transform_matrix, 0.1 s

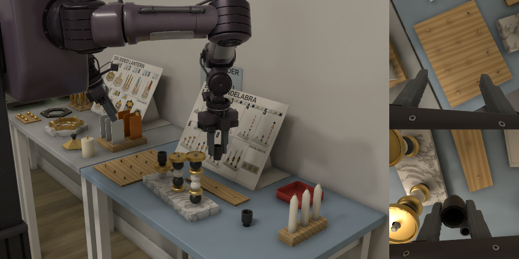R 481 -197 179, 0 0 -100, 97 -25 0, 31. L 393 246 197, 38 -23 -90, -51 -86 0, 70. Base. Camera -393 -1138 709, 60 72 -34, 77 -64 0
right matrix: 0.248 0.969 0.000 0.481 0.969 -0.248 -0.001 -0.197 -0.001 0.000 -1.000 0.179; gripper: 0.031
left matrix: 0.772 -0.508 0.381 0.393 -0.454 -0.861 -0.229 0.246 0.445 0.004 -0.896 0.197; gripper: 0.070
base: 0.000 0.000 0.000

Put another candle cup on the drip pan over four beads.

right matrix: 0.101 0.995 -0.003 0.463 0.995 -0.101 0.001 -0.168 0.001 -0.003 -1.000 0.195; gripper: 0.023
left matrix: 0.773 -0.508 0.380 0.393 -0.454 -0.861 -0.228 0.246 0.444 0.004 -0.896 0.197
